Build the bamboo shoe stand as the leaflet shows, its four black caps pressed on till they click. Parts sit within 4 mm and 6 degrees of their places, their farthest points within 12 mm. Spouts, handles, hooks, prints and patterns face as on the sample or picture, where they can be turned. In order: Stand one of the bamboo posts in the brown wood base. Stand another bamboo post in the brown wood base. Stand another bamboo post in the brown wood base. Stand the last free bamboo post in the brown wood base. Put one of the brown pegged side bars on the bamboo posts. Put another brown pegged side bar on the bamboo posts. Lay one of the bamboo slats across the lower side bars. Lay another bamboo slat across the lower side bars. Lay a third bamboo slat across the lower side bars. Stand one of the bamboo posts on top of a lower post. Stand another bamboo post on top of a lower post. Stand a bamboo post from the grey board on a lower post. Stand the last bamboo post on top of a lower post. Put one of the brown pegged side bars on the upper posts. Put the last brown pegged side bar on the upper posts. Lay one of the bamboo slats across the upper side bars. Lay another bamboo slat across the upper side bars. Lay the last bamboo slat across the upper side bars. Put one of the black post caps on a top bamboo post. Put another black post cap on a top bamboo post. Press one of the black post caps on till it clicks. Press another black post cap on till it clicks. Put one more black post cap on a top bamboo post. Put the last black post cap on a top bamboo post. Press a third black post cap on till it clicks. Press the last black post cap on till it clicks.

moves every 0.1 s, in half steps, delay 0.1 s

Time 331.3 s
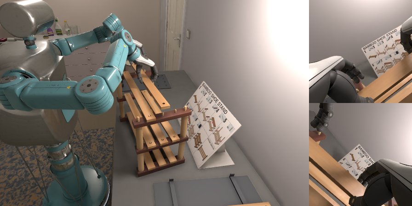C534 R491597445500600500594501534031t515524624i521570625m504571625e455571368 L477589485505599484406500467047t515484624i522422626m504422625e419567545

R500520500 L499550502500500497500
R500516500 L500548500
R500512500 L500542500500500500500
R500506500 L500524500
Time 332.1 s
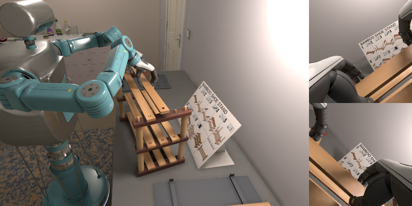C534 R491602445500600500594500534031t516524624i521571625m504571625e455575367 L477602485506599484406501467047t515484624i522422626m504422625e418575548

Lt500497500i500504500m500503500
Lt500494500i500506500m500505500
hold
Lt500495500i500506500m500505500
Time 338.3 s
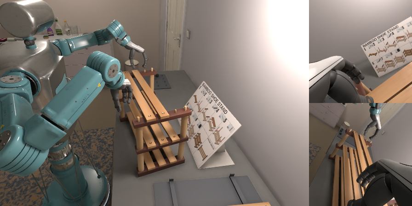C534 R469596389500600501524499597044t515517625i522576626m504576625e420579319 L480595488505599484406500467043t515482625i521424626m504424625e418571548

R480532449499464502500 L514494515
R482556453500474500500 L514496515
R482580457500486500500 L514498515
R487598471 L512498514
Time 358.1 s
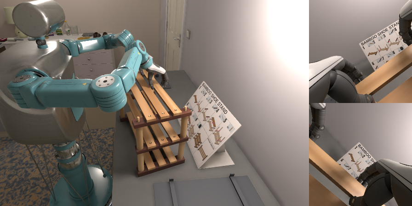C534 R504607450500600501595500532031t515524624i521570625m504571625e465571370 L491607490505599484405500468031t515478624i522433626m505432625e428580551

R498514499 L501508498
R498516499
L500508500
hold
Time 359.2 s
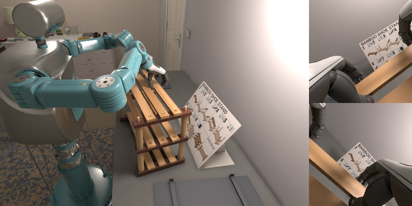C534 R504608450500600501595500531035t514522625i521571625m504572625e465571370 L491608490505599484405500468034t515481625i522431626m504431625e428580551

R500498500t500497500i500504500m500504500 L500498500t500503500i500496500m500496500
R500488500t501494500i500505500m500504500 L500484500t500504499i500493499m500494500e500484500
R500476500t501496500i500503500m500502500 L500462500t500502500
R496460499t501498500 L492448497502506501500t500499500i499497500m500497500
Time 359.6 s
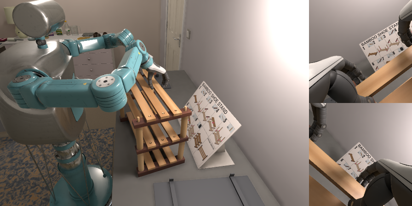C534 R504606450500600501595500531043t515518625i522576625m504576625e465571371 L491605490505599484405500468043t515484624i522426625m504426625e428579551

R493448500e497466508 L484444491504514501500
R482452502499494502500t500501500 L481458492507522500500
R470462500500486500500 L481476492510528500500
R458476499500480500500 L483488490512532501500
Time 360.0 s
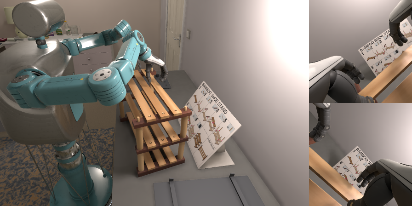C534 R501597450499600500594500534044t515517625i522576625m504576625e465565371 L488596489503599488402501479043t515482624i521424626m504424625e428573550

R450488498500476500500 L479490488512534501500
R448494500500476500500 L477494488512534501500
R453496500500478500500 L478496489510532503500
R462496502499484502500 L483496490509526501500
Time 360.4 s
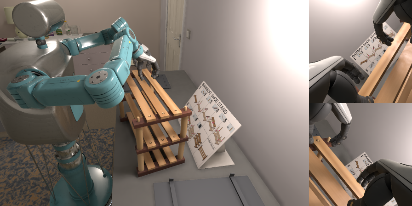C534 R491594450500600500587499549043t515518625i522576625m504576625e464565367 L483594487501600496400501504043t515482624i521424626m504424625e427572551

R473498500499488502500 L486498492507518500500
R486498499 L492500497504510501500
R493500500
L500500500
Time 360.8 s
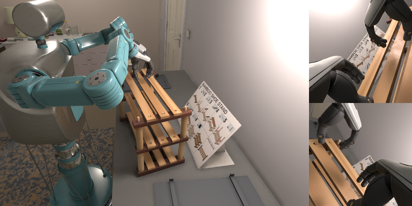C534 R486593450500600500583500556043t515518625i522576625m504576625e463565365 L480593486500600501401500516043t515482624i521424626m504424625e427571552

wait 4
L501500498
hold
hold
hold
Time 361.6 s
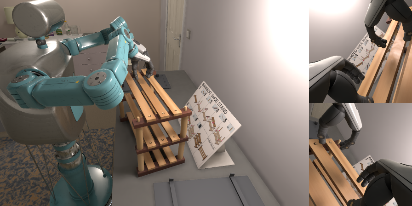C534 R486593450500600500583500556043t515518625i522576625m504576625e463565365 L481593485500600500401500516043t515482624i521424626m504424625e427571551

B500502500
B499507500
B498514500
B496521500
B495528500
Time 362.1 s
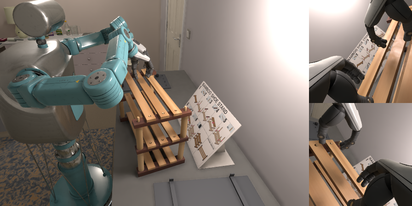C534 R485593452500600500583500556043t515518625i522576625m504576625e462565368 L480593488500600501401500516043t515482624i521424626m504424625e426571554

B495534500
B494540500
B493545501
B492550501
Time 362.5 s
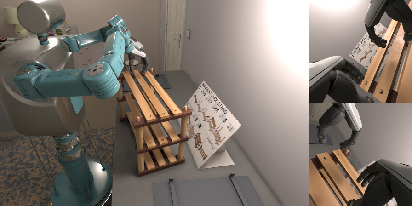C534 R480593466500600500583500556043t515518625i522576625m504576625e457565382 L475593502500600501401500516043t515482624i521424626m504424625e421571568

B491554500
B490558500
B490562500
B490565500
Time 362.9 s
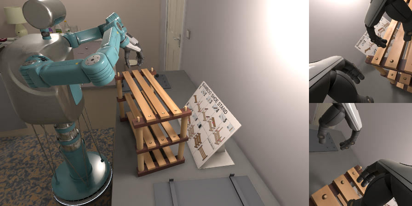C534 R471593489500600500583500556043t515518625i522576625m504576625e449565405 L466593525500600501401500516043t515482624i521424626m504424625e413571591

B490567500
B489568501
B489569501
B489570500
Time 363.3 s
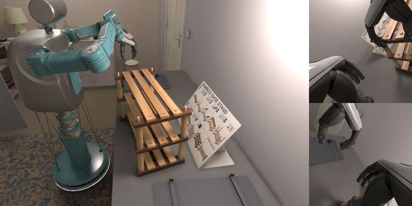C534 R460593522500600500583500556043t515518625i522576625m504576625e436565441 L455593557500600500401500516043t515482624i521424626m504424625e400571627

B489570500
B489568500
B489566500
B489564500
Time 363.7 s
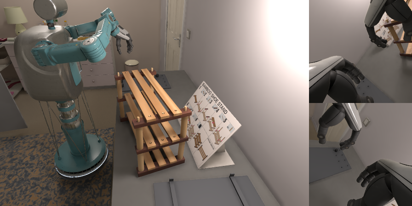C534 R450593548500600500583500556043t515518625i522576625m504576625e428565463 L445593583500600500401500516043t515482624i521424626m504424625e392571649

B490562501
B491558501
B491554500
B492549500
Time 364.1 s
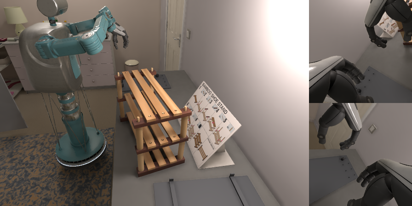C534 R440593574500600500583500556043t515518625i522576625m504576625e418565489 L435593610500600500401500515043t515482624i521424626m504424625e382571675

B493544500
B494539500
B495533500
B496527500
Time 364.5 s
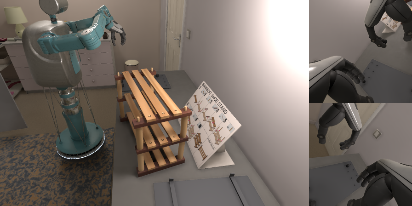C534 R433593595500600500583500556043t515518625i522576625m504576625e410565512 L427593631500600500401500515043t515482624i521424626m504424625e373571698

B496521500
B497514500
R501500498 B499507500
hold
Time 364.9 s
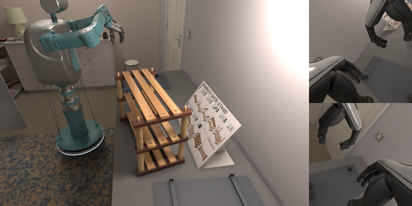C534 R430593603500600500583500556043t515518625i522576625m504576625e408565518 L424593638500600500401500515043t515482624i521424626m504424625e371571704

hold
hold
hold
hold
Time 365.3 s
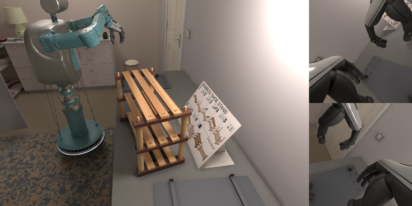C534 R430593603500600500583500556043t515518625i522576625m504576625e408565518 L425593638500600500401500515043t515482624i521424626m504424625e371571704

hold
hold
R500524500i500499500 L500524500i500501500m500501500
R500550500 L500552500
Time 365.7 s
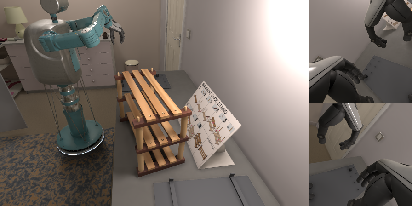C534 R430594603500600500583500556043t515518625i522576625m504576625e408565518 L425594638500600500401500515043t515482624i521424626m504424625e371571704

R501578498 L501580498
R502596497 L502594497
R501606496 L501604498
R501608498e498552489 L501608498
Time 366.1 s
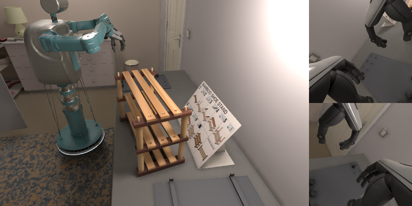C534 R430611603500600500583500556043t515518625i521576625m504576625e408573516 L425611638500600501401500515042t515482624i521425626m504425625e370580706

R501608498 L501608498e488552506
R501608498 L501608498e488550503
R500608497 L501608498e487552501
R501608496 L501608498
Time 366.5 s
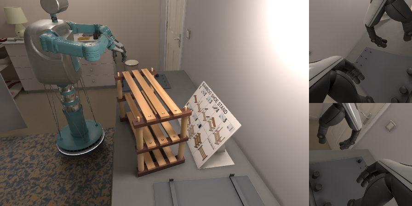C534 R431635602499600500583501556043t515518625i521576625m504576625e407585515 L425635638500600500401500516042t515482624i521425626m504425625e368591707

R502608497 L501608498
R501606498 L501606496
R501604498 L502604497
R501598498e487546508 L501598498e487542488
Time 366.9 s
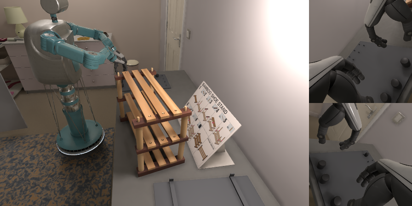C534 R431658602499600500583501556043t515518625i521576625m504576625e405598515 L425658637499600500401499515042t515482624i521425626m504425625e365603705

R501578498e490534507 L500580500498502499500e490532490
R500556497e492526504 L500556500
R500530497 L500530500
R500508500
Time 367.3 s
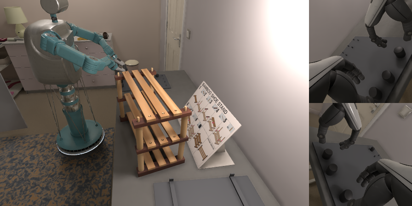C534 R431673601499600500583501556043t515518625i521576625m504576625e403606516 L426673637500600500401500516042t515482624i521425626m504425625e363611703

hold
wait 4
R502498501
hold
hold
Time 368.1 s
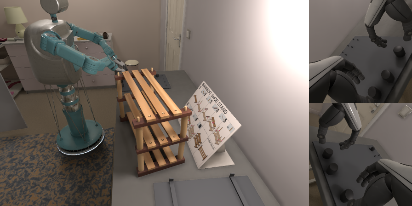C534 R431673601500600500583500556043t515518625i521576625m504576625e403607516 L426673637500600500401500516042t515482624i521425626m504425625e363612703

hold
R500516500 L500514500
R498530499501498498500 L500528500
R498538499 L500536500
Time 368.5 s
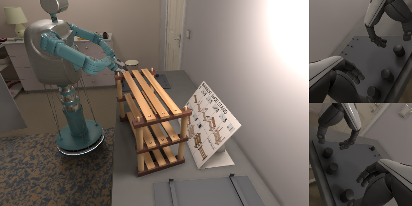C534 R431675601500600500583500556043t515518625i521576625m504576625e403607517 L426675637500600500401500516042t515482624i521425626m504425625e363612702

R500536500500500500500 L500536500
R500530500 L498530499
R500524500 L498524499
R500514500
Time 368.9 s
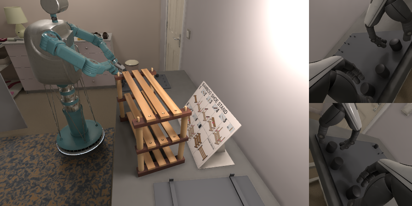C534 R431683601500600500582500557043t515518625i521576625m504576625e401612518 L426683637500600500401500516042t515482624i521425626m504425625e362616700

R500504500 L500504500
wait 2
Rt500503500i500497500m500497500 Lt500497500i500504500m500502500
Rt500505500i500495500m500495500 Lt500495500i500506500m500505500
Rt500505500m500495500 Lt500495500i500506500
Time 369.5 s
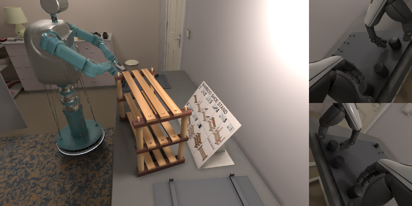C534 R431683601500600500582500557040t515519625i521574625m504574625e401612518 L426683637500600500401500516040t515481625i521427626m504426625e362617700

Rt500505500i500495500m500495500 Lt500495500i500506500m500505500
Rt500505500i500495500m500495500 Lt500496500i500506500m500505500
Rt500505500i500495500m500495500 Lt500496500i500506500m500505500
Rt500505500i500495500m500495500 Lt500495500i500507500m500505500
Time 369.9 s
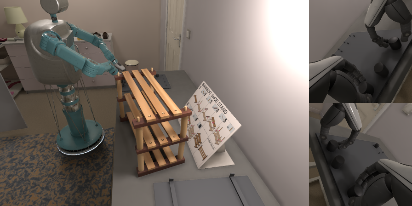C534 R431683601500600500582500557030t515524625i521569625m504569625e401612518 L426683637500600500401500516029t516476625i521433626m504431625e361617700

Rt500505500i500495500m500495500 Lt500498500i500505500m500505500
Rt499500500i499500500m500495500 Lt499500500i500501499m500505500
Rm500495500 Lm500505500
Rt500502499i500498499m500499499 Lm500505500
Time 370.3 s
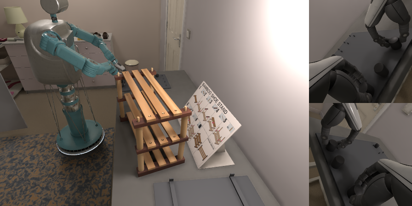C534 R431683601500600500582500557022t515527625i521565626m504563626e401612518 L426683637500600500401500516023t515476625i521437626m505437625e361616700

Rt501510498i500493499m500499499 Lt500496499i500502500m499500500
Rt501516496i500490498m500498498 Lt501489498i500506499m500501499
Rm500496499 Lt501483496i499510497m500502498
Lt502480495i499512496m500505498
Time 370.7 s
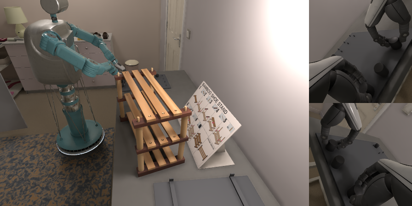C534 R431683601500600500582500557021t515528625i521565626m504562625e401612518 L426683637500600500401500516022t515475625i521437626m504439625e361616700

Rt502513497 Lt501487497i499509497m500504498
hold
Ri499490497
hold
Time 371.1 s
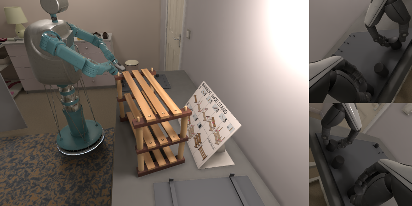C534 R431683601500600500582500557020t515529624i521565626m504562625e401612518 L426683637500600500401500516020t515473625i521437626m504439625e361617700

Rt502514496
Rt502515496m501496498
Ri500489497
hold
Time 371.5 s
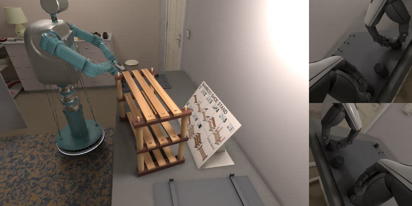C534 R431683601500600500582500557020t515529625i521565626m504562625e401612518 L425683637500600500401500516020t515473625i521437625m504440625e361617700

Rt502516495m500496498
R500496500 L500496500
R500476500i499489496 L500476500
R501448498i499488496e511470491 L502450501e507474510
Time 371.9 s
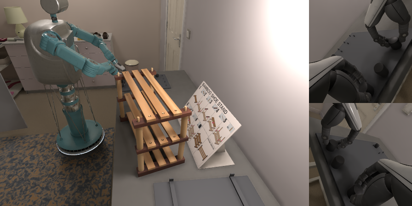C534 R431683601500600500582500557019t515529624i522565626m504562625e401612518 L425683637500600500401500516020t515473625i521437625m504440625e362616700

R505420496t502516495m500495498e515452486 L502424504e512460518
R510402493t503517495e516444482 L501406508e511452523
R522398484500494500500i499488496e513438472 L504398522e503446530
R532400473500488500500t503518495i499487496 L505400534500504500500i500510497e497442535
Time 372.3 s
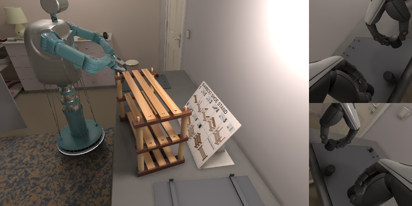C534 R433665600500600500582500557019t515529624i522564626m504562625e404600513 L426665638500600500401500516020t515473625i521437625m504440625e363606706

R541402468500486500500 L507402542500506500500t501485496i500511497
R543404464500486500500 L508402547502506501500t501487497i500510497
R546404464499486502500 L508402547502506501500i499509497m500503499
R546404464499486502500 L508404547t501488497
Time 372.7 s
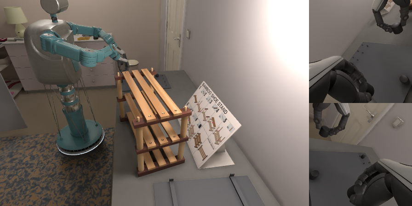C534 R441644593501600500576499565019t515529624i521564626m504561625e404587506 L427644648500600500402500520020t515473625i522437626m504439625e360594714

R546404464500486500500 L508404547500504500500
R544406463500486500500e493452483 L508404547500506500500
R544406463500486500500e494454488 L509404549500506500500
R545404466500486500500 L509404549499506502500
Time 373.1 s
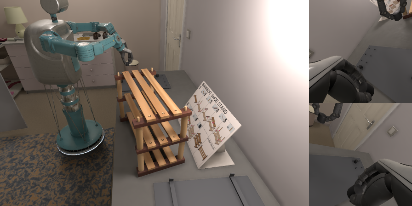C534 R450626586500600500570500572019t515529624i521564626m504561625e402579502 L429626657500600500403500523020t515474625i521437625m504439625e357586717

R545404466500486500500 L508404547499506502500
R545406466500486500500 L508404547500504500500e490454507
R543408464500486500500 L508406547500504500500
R539412467500486500500 L507412545500504500500
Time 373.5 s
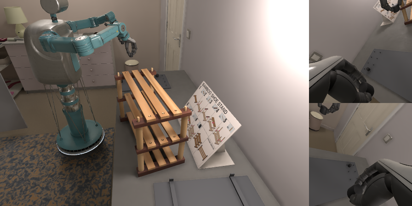C534 R459605578500600501562499579019t515529624i521564626m504561625e402572503 L430605667500600500404500527020t515474625i521437625m504439625e354577720

R532430473500490500500 L504430535502504501500
R523450482498492499500 L504450525t501486496i499511497
R514474491 L503474512500502500500t501487497i499510497
hold
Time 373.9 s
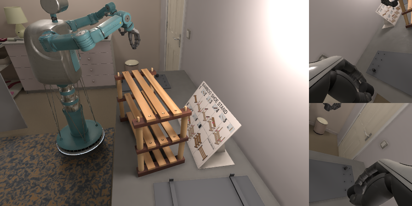C534 R466590573500600501555499583019t515529624i521564626m504561625e404566507 L431590675500600500405500530020t515473625i521437625m504439625e354571720

L500500500t501488497i500510497m501503499
hold
hold
hold
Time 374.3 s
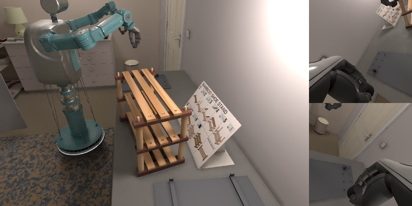C534 R467589572500600500555500584019t515529624i521564626m504561625e404566508 L431589675500600500405500531020t515473624i521437626m504439625e354571720

B500498500
B501494500
B502489500
B503483500
